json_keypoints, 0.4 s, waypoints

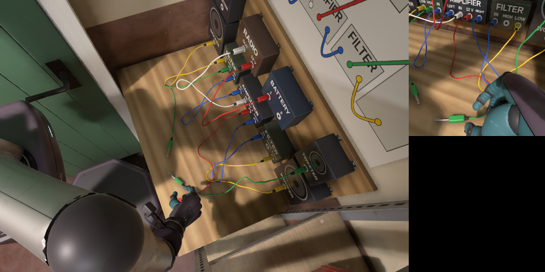R 396 -144 72, -6 55 -84, 99 10 0, 11, tips 15 28 124, 15 65 125, 7 44 74, -10 40 66, -21 39 60. Base. Camera 404 -233 892, 15 27 -95, 92 -38 4
{"arm": {"points": [402.5, -209.3, 172.2, 380.3, -145.4, 71.9, 411.1, -142.3, 71.9], "thumb": [14.7, 28.5, 124.2], "index": [14.9, 65.1, 125.3], "middle": [6.6, 43.8, 74.1], "ring": [-10.0, 40.0, 65.8], "little": [-21.2, 38.6, 59.9]}, "base": [0.0, 0.0, 0.000]}

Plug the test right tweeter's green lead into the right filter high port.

{"arm": {"points": [413.7, -183.5, 107.5, 386.0, -109.4, 15.5, 421.1, -104.9, 15.4], "thumb": [14.7, 26.0, 124.2], "index": [14.9, 67.6, 125.3], "middle": [6.6, 43.1, 73.7], "ring": [-10.1, 39.9, 65.8], "little": [-20.8, 38.7, 59.9]}}
